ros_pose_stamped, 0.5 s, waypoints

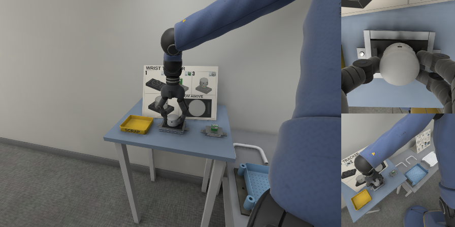R 626 -446 942, 0 0 -100, -79 -61 0, 50, tips 0 -36 176, 15 36 178, -15 36 178. Head -37 30. Camera 127 -61 1329, 69 -52 -50, -60 -80 0
pose: {position: {x: 0.6262, y: -0.4457, z: 0.9422}, orientation: {x: 0.898, y: -0.440, z: -0.002, w: 0.001}}
gripper: {position: 0.0497}
thumb: {thumb_x: 0.0000, thumb_y: -0.0362, thumb_z: 0.1758}
index: {index_x: 0.0152, index_y: 0.0361, index_z: 0.1776}
middle: {middle_x: -0.0152, middle_y: 0.0359, middle_z: 0.1776}
head: {pan: -0.641, tilt: 0.517}

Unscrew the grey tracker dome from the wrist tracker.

pose: {position: {x: 0.6243, y: -0.4451, z: 0.9420}, orientation: {x: 0.999, y: 0.043, z: -0.002, w: 0.002}}
gripper: {position: 0.0348}
thumb: {thumb_x: 0.0000, thumb_y: -0.0181, thumb_z: 0.1707}
index: {index_x: 0.0152, index_y: 0.0208, index_z: 0.1745}
middle: {middle_x: -0.0152, middle_y: 0.0212, middle_z: 0.1745}
